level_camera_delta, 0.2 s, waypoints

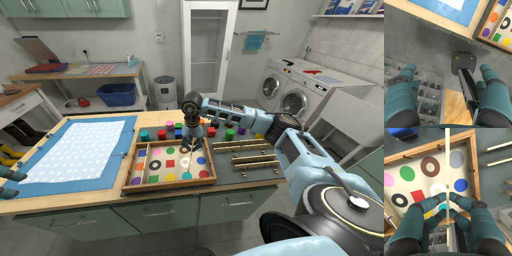R 3 450 386, 1 100 -1, 99 -1 -13, 0, tips 19 -7 129, 19 7 130, -19 7 130, -19 -8 130. L -403 243 83, 0 100 0, 89 0 45, 112, tips 19 66 131, 19 -66 131, -19 -66 131, -19 66 131. Base. Head -26 41. Camera 582, 0 66 75, 100 0 0

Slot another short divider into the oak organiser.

R439515491500476501500t500523485i500465473m500464471r500536472 L500500500500500500500 B500500500
